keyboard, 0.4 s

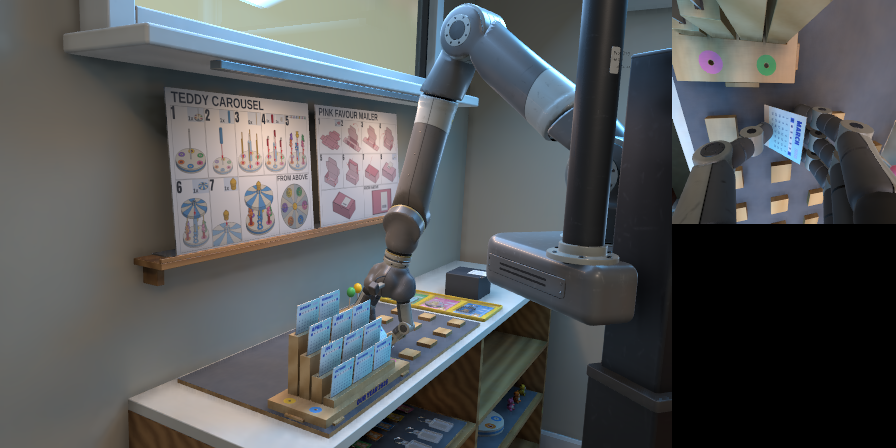R 110 436 1248, -17 98 11, -81 -20 55, 26, tips 0 -27 176, 30 21 178, 0 22 178, -30 22 178. Base. Camera 478, 0 14 99, 100 -3 0

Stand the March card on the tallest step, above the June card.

> d9 r14 s6 k1 l2 x15 thumb 0 2 -1 index 0 -4 -1 middle 0 -3 -1 ring 0 -3 -1
